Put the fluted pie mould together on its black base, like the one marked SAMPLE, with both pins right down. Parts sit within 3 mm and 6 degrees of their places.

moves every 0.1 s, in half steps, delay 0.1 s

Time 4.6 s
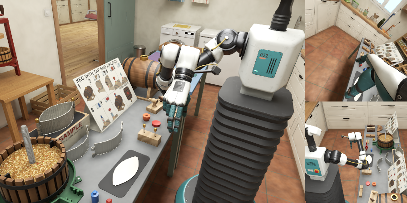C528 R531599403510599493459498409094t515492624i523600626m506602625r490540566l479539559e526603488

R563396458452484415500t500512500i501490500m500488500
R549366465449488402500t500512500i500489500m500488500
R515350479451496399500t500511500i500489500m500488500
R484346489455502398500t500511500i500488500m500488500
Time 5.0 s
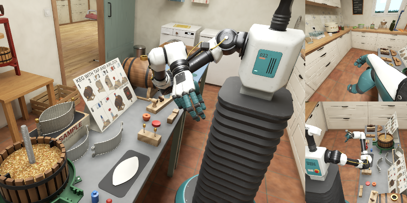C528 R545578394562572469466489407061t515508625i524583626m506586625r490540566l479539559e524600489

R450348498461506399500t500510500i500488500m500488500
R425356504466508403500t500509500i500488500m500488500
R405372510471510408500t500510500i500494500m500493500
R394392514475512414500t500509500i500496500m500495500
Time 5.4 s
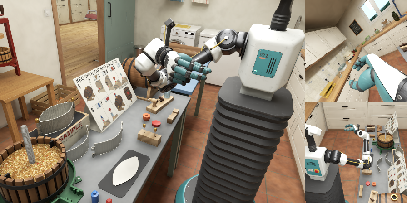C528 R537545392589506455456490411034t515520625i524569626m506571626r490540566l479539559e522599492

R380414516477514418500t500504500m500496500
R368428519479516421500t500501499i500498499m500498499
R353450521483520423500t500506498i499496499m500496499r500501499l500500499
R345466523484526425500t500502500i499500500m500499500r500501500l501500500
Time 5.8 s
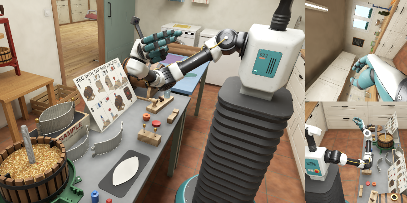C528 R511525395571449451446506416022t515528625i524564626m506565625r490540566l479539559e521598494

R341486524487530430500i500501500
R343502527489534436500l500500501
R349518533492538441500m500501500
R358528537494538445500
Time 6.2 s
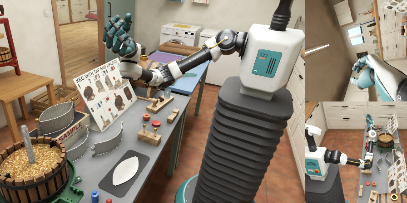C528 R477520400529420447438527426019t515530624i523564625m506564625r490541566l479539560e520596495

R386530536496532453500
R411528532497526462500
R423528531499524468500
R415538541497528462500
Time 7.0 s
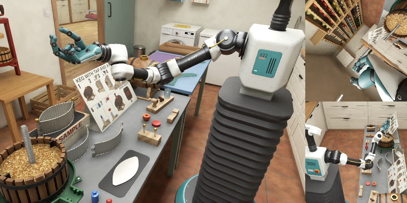C528 R428540418451425456442566452020t515530624i524564625m506564625r490541566l478539560e518593499

R430614569485530427500
R451626561482524422500
R471636551480520418500
R495640541480518416500
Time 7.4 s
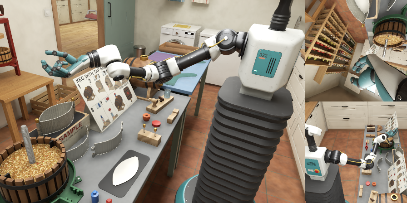C528 R410565433413457475472584455020t515530624i524564625m506565625r490541566l478539560e517592500

R517640532482516415500
R544638525486512412500
R567634517488510409500
R588618509491508409500
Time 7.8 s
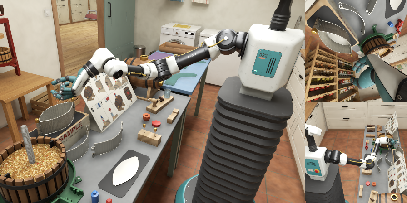C528 R412598441402514488518581445020t515530624i524564625m506565625r490541566l478539560e516590503

R603602502492504411500
R618586500494498414500
R632574500497494412500
R638558502499488416500
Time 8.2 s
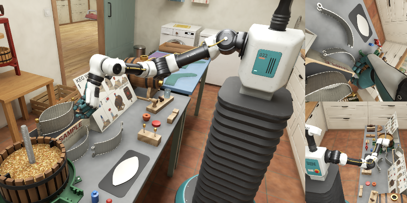C528 R433623442428568489560553440020t515530624i524564625m506565625r490541566l478539560e516588505

R634542504501484422500
R610536507500484436500
R582540508501488452500
R555538506502490468500
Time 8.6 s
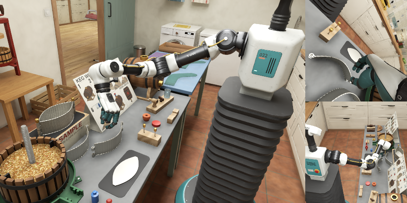C528 R461635443475596485584514447020t515530624i524564625m506565625r490541566l478539560e516588505

R535528504502494480500
R520514502501496490500
hold
R504498502
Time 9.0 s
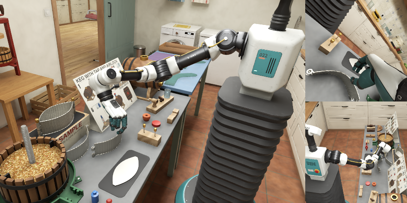C528 R470642444491599485587500452020t515530624i524564625m506565625r490541566l478539560e517591502

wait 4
R503494501
R506492501
R506492501
hold
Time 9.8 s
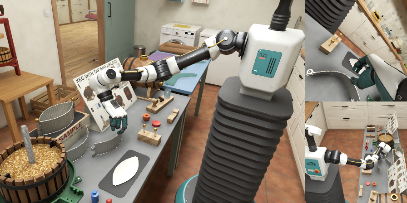C528 R470642444492599485588500452020t515530624i524564625m506565625r490541566l478539560e517591502

hold
R501510502
R499526503500502500500
R501542502
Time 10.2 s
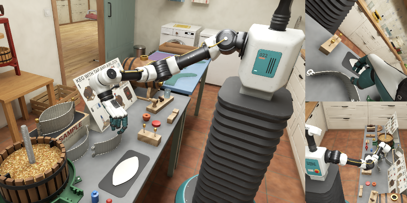C528 R470643444492599485588500452020t515530624i524564625m506565625r490541566l478539560e517591502

R501548502
R502546503
R504538502t500505500i500496500m500495500
R504526502
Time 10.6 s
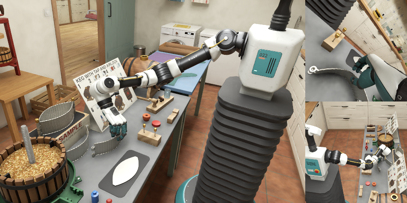C528 R470652444492599485587499451020t515530624i524564625m506565625r490541566l478539560e519595498

R504514500t500505500i500496500m500495500
R503502501t500505500i500496500m500495500
Rt500505500i500496500m500495500
Rt500503500i500496500m500495500
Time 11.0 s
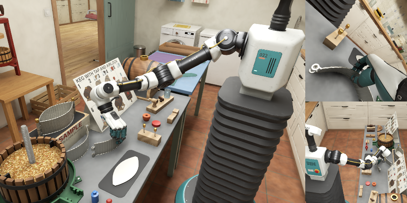C528 R470657444492599485587500451009t515535625i524560625m506558625r490541566l478539560e520596496

Rt500499500i500496500m500495500
Ri500496500m500495500
Ri500495500m500499500
Rt500504499i500499500m500499499
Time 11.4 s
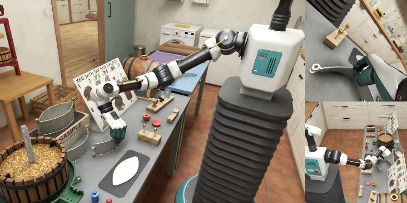C528 R470657444492599485587500451003t515536625i524554625m506553626r490541566l478539560e520596496

Rt501511497i499498499m500496498r500500498l501500498
Rt501517494i498495497m499493496r500500497l501500497
Rt501517494i498493497m499492496
Rm499491495r500500497l501500497
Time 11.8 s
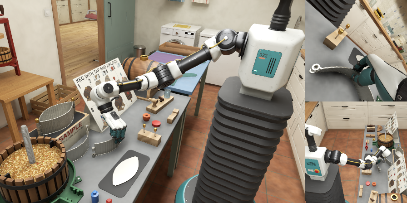C528 R470657444492599485587500451000t515539624i523553625m506552625r490541565l479539558e520596496

Rr500500497
Rl501500498
R503484501r500500497l500500498
R503466501
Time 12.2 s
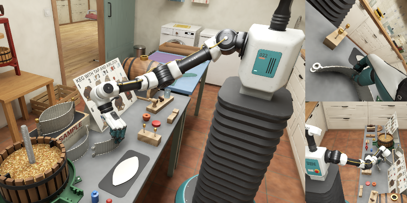C528 R470657444492599485587500451000t515539624i523553625m506552625r490540561l480539555e520596496

R503440501r499500497l500500498
R504412502
R505396497500506500500
R504390488500514500500t501516494m500492496r500501498l500501499
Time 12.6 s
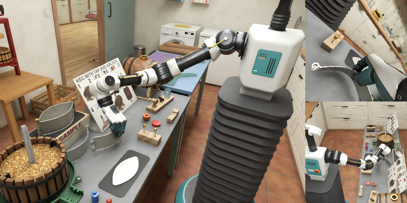C528 R469646444492599485587500451000t515539624i523553625m506551625r490540558l479539553e518593501

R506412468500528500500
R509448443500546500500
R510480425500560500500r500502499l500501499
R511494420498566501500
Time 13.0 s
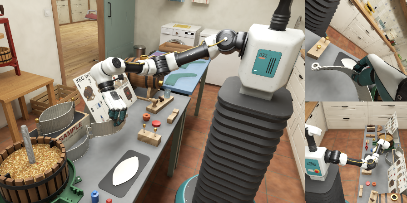C528 R470629438489599488576501435000t515539624i523553625m507551625r490541557l479540552e515587507

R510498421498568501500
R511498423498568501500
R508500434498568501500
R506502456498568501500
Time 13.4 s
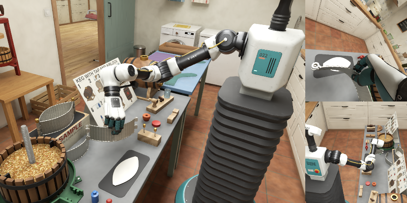C528 R471629424485599493544500410000t516539624i523553625m507551625r490543556l478541551e520595504

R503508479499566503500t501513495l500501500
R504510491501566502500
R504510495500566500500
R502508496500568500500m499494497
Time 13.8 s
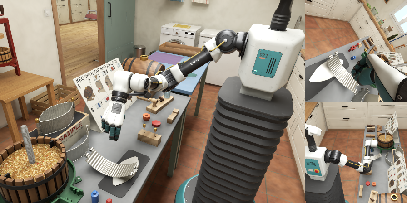C528 R472631416483599502491500400000t515543623i523551624m507549624r490543556l478542551e526604500

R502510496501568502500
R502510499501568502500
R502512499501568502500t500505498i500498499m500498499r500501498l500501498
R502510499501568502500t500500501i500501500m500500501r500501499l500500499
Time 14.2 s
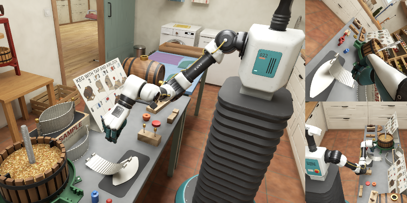C528 R472633415486599508446500416000t515543623i523551624m506549624r490543556l478542551e535613492

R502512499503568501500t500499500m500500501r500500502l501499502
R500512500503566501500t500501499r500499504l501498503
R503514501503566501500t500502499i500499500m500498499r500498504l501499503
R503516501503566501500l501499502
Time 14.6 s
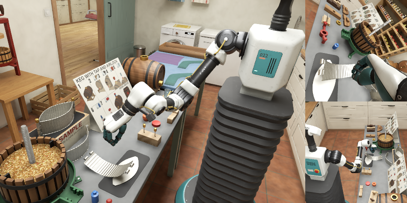C528 R472636415492599514413500450000t516541624i523553625m506550625r490543557l478541552e544617479

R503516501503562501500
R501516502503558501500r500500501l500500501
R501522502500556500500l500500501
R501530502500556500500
